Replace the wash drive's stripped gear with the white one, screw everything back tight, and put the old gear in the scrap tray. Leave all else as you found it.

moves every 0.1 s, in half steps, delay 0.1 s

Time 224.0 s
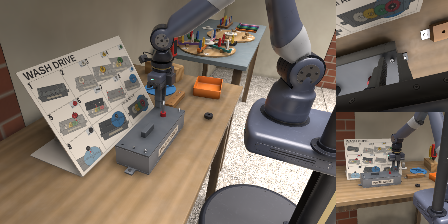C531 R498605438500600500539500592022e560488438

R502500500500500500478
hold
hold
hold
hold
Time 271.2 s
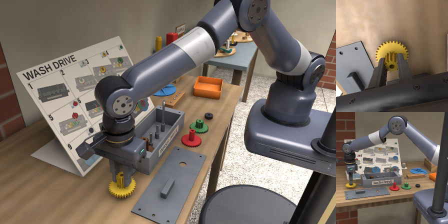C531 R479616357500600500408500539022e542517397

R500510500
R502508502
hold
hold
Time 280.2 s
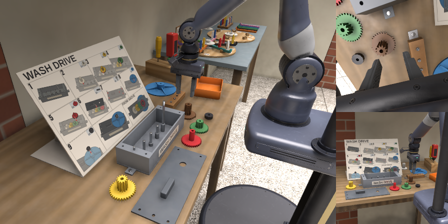C531 R518601460500600500408500539044e573482447

R420504584
R410512581
R400516577
R394516569
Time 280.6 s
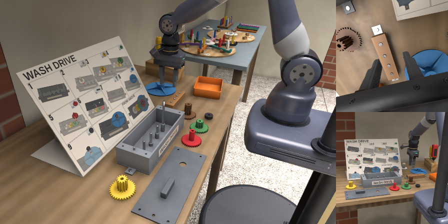C531 R499602478500600500408500539044e558492457

R393514557
R396514545
R408512535
R423510526
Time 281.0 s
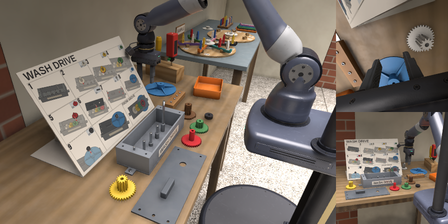C531 R476606490501600500408501539044e543507464

R441506517
R457504510
R476502507
R492500504
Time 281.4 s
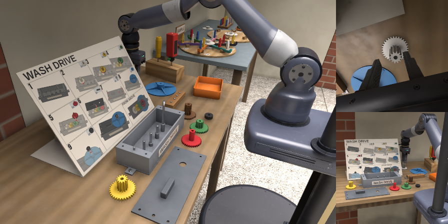C531 R464607493500600500408500539044e537516466

hold
hold
R504518502
R508536504
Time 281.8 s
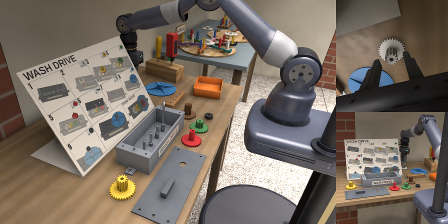C531 R464609493500600500408500539044e537517466

R508538504
R504528500
R502516500
hold
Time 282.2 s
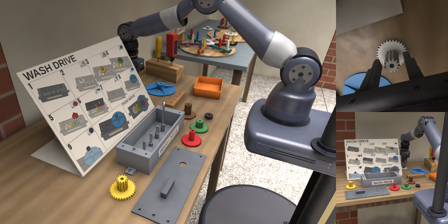C531 R464616494500600500408500539044e535520467

R502498500
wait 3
R502498500500500500460
R502498500500500500460
R502498500500500500460
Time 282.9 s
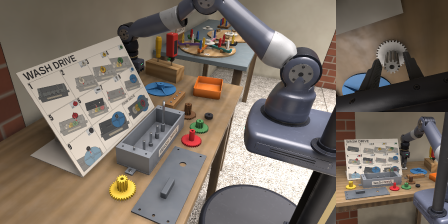C531 R464615494500600500408500539042e535520467

R502498500500500500467
hold
hold
R502486500
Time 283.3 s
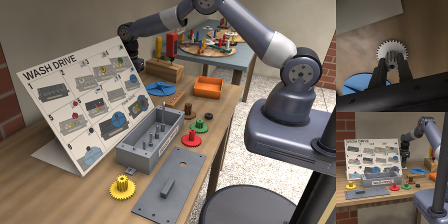C531 R464615494500600500408500539022e535520467

R502466500
R502442500
R502422500
R502402500
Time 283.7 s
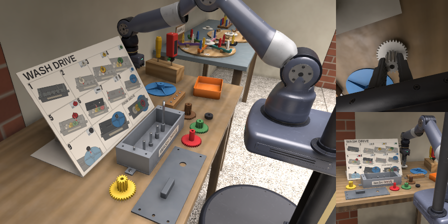C531 R464606494500600500408500539022e538515466

R502384500
R502372500
R502368500
R502376500
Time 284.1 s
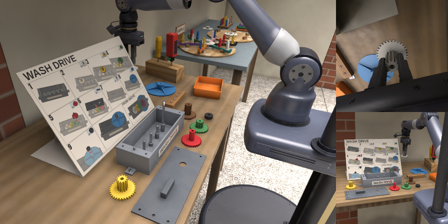C531 R464581494500600500408500539022e543508464

R502386498
R510402491
R519424477
R530446461
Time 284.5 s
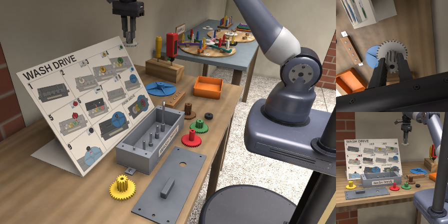C531 R466558492500600500408500539022e545504462

R543464444
R556484425
R565502407
R567520397
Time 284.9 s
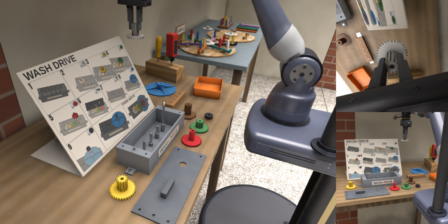C531 R475552479500600500408500539022e559490452

R564532391
R556540389
R548542384
R536542384
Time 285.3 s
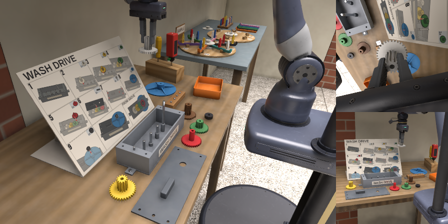C531 R488560454500600501408500539022e571482442

R526542381
R514542379
R504542378
R496544378
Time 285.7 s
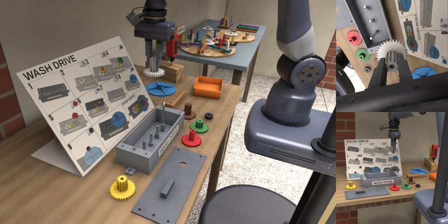C531 R493569428500600501408500539022e571482433

R490544379
R486550387
R483558401
R486562423
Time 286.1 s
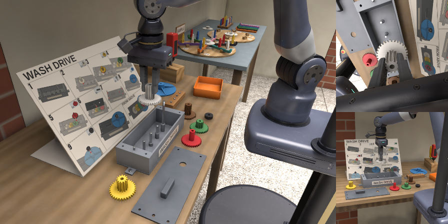C531 R490580402501600501408500539022e563488423

R491564449
R493556472
R497542488
R500524498
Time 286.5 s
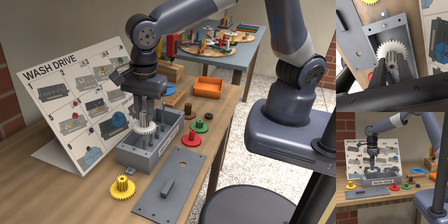C531 R488593391500600500408500539022e556493418

R502508502
hold
hold
R502508500
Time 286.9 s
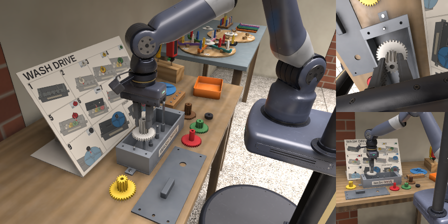C531 R488596391500600500408500539022e556493417

R502520500
R502522502
R502516502
R502514502
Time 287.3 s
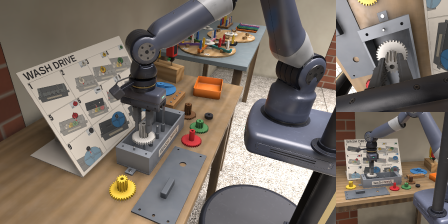C531 R488600391500600500408500539022e554495417

R502512500
R502510502
R502508502
R502506502
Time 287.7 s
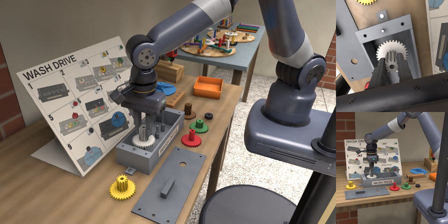C531 R488603391500600500408500539022e553496416

hold
hold
hold
R502512500
R502526500
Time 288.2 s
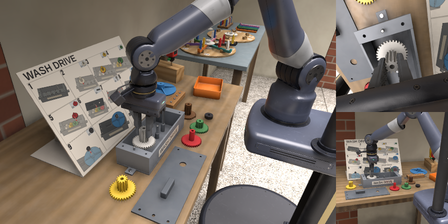C531 R488604391500600500408500539022e552496416

R500536500
R500534502
R502526502
R502518500
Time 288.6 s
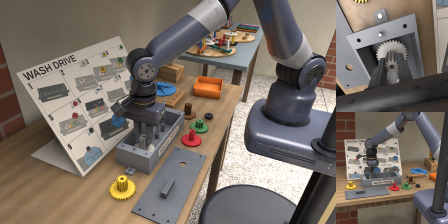C531 R488612391500600500408500539022e549499415

R502508500
R502502502
hold
hold
R502500502500500500522
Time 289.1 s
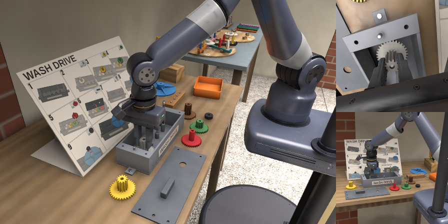C531 R488613391500600500408500539022e549500415

hold
hold
hold
hold
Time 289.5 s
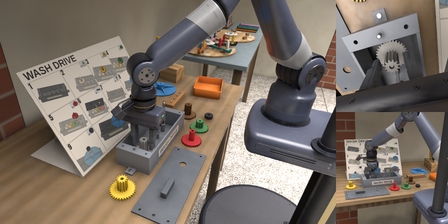C531 R488613391500600500408500539044e549500415

hold
R502488500
R502470500
R500456498
R498450494
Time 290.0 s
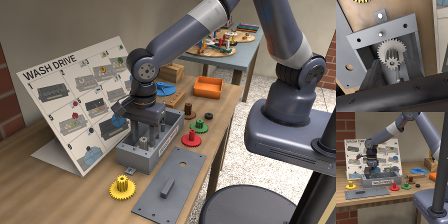C531 R488608391500600500408500539044e551498416

R495458482
R492470466
R487490447
R480506431
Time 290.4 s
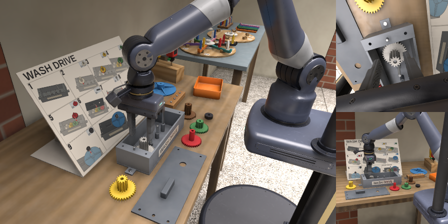C531 R486602384500600500408500539044e552498413

R476518421
R476524419
R478524425
R481520435
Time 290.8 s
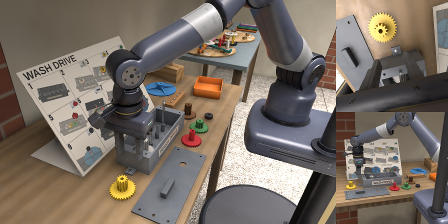C531 R481606366501600500408500539044e546509403

R487514449
R492510466
R495504478
hold
